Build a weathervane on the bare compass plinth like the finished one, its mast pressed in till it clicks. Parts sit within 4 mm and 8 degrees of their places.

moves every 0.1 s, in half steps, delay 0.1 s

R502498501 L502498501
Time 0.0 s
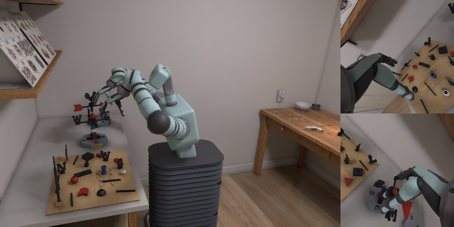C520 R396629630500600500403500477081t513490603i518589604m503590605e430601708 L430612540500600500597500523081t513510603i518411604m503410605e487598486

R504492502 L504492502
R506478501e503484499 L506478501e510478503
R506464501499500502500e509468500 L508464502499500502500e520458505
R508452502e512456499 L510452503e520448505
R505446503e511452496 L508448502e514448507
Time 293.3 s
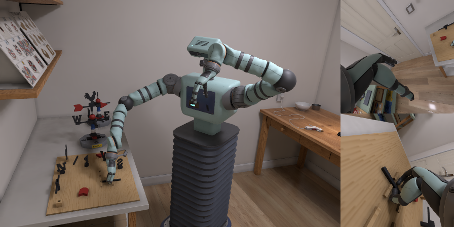C520 R423701532470595492527500404004t515528590i515551591m505536562e433624622 L528577505500600500562500579081t513510603i518411604m503410605e612557510

Rt500496500i501496501
Ri500496501
Ri500496501
Ri500496500
hold
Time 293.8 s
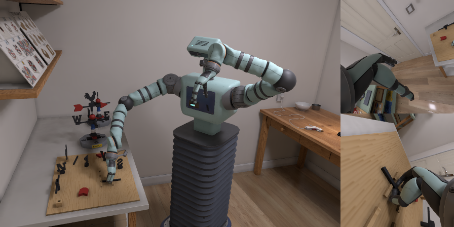C520 R423701532470595492527500404004t515525590i516546591m505536562e433624622 L528577505500600500562500579081t513510603i518411604m503410605e612557510

Rt500503499i500499499
Rt500505499i500497499m500500498
Rt501507498i501496498m500500497
hold
Rt501506498i501495498m500500497
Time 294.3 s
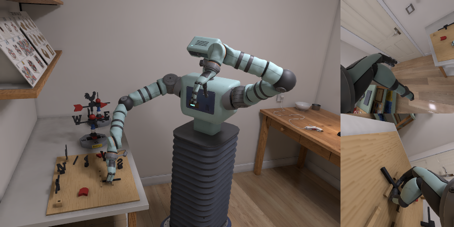C520 R423701532470595492527500404001t515527590i516544590m505537560e433624622 L527577505500600500562500579081t513510603i518411604m503410605e612557510

Rm500500497
hold
Rm500500497
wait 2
R501486503m500500498e496488498
R501470503e490478502
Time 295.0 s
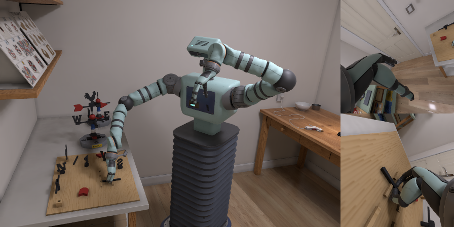C520 R423701532470595492527500404001t515527590i516544591m505537555e433624622 L528577505500600500562500579081t513510603i518411604m503410605e612557510

R502448505m500501498
R500434509t500503499i500496499
R497428514i500497499m500501500
R496430521i500496498m500500501
R497444519t501504498i501495497
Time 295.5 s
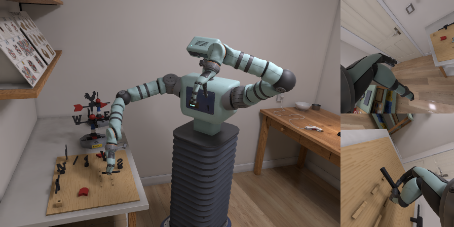C520 R422686534470595492527500404001t515527590i516544592m505538553e427613628 L527577505500600500562500579081t513510603i518411604m503410605e612557510

R496462516t501505498
R497480510m500500499
Rt500503499i501497498m500501500
Rm500500501
hold
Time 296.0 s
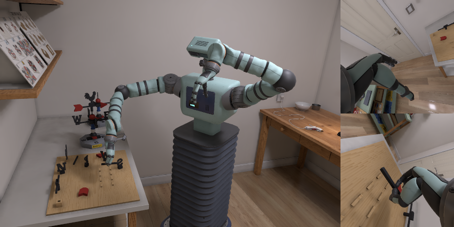C520 R421679537470595492527500404001t515527590i516544591m505538553e426610631 L527577505500600500562500579081t513510603i518411604m503410605e612557510

Rm500499502
B495497500
B487491500
B477485500
B469480500
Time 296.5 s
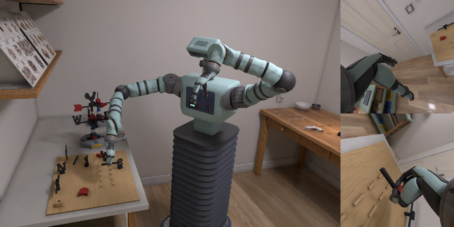C520 R421680539470595493527501404001t515527590i516544591m505537556e426610634 L528578506500600501562499579081t513510603i518411604m503410605e612557513

B461475500
B454470500
B449467500
B447465500
B446465500
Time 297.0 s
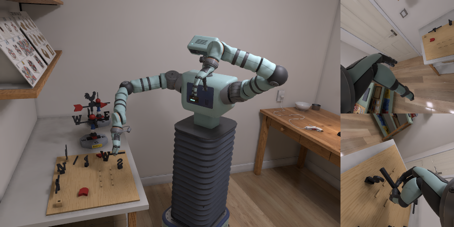C520 R424679567470595492527501404001t515527590i516544591m505537556e429610660 L530577535500600500562500579081t513510603i518411604m503410605e615557540

B446465501
B447466501
B451468500
B456472500
B463476500
